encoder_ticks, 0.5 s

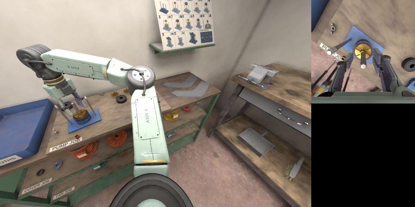R joints 3 109 -82 83 -72 100 19, 647 361 120, 1 0 -100, 89 -45 1, 53. Torso joints 571. Base. Camera 239 -7 486, 74 -7 -67, -9 -100 0
2085,3289,1118,2991,1226,3186,2267,53,571,0,0,2048

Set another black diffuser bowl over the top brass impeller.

2132,3349,1189,2954,1253,3203,2259,84,570,0,0,2048
